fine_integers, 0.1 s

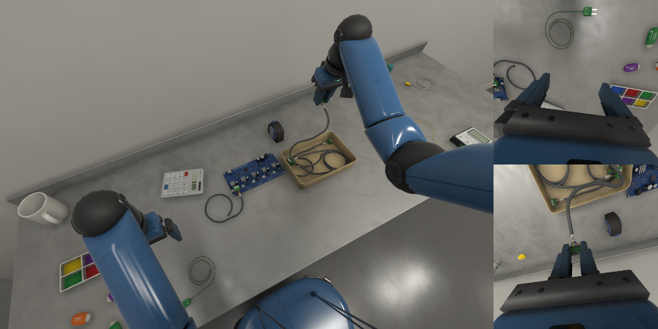R 635 -340 1041, 19 -4 -98, 13 99 -1, 19. L 450 262 983, 0 0 -100, 0 100 0, 94. Base. Camera 233 93 1532, 50 -20 -84, -44 -90 -5
63522,-34034,104050,1951,29443,-364,1949,45046,26209,98259,-13,31411,-7,9400,0,0,0

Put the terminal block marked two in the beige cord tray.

62263,-35772,99405,2677,30152,-257,49,45032,26222,98254,-13,31412,-7,9400,2,5,3
